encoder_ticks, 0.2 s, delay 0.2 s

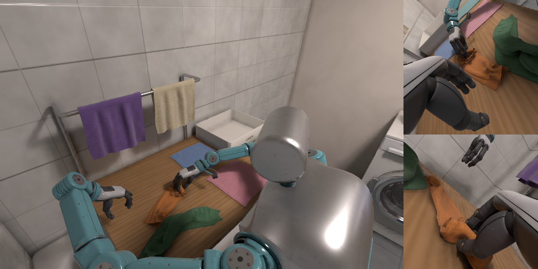R joints 79 35 -80 91 100 -21 -33, 590 -2 24, 20 46 -87, 35 79 50, 10, tips 15 29 124, 21 54 126, 3 53 127. L joints 89 40 -48 61 100 -100 -68, 596 286 132, 0 -1 -100, 1 100 -1, 50, tips 15 -14 124, 21 -79 126, 4 -79 125. Torso joints 184. Base. Camera 30 456 762, 57 -64 -51, -75 -66 -1
2947,2447,1133,3080,3188,1807,1669,10,15,29,124,21,54,126,3,53,127,3066,2504,1499,2739,3189,905,1269,50,15,-14,124,21,-79,126,4,-79,125,184,0,0,2048

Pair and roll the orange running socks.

2982,2450,1108,3075,3206,1780,1672,0,16,42,122,20,44,123,4,49,124,3066,2504,1499,2737,3188,906,1268,50,15,-14,124,21,-80,125,4,-79,125,185,0,0,2048
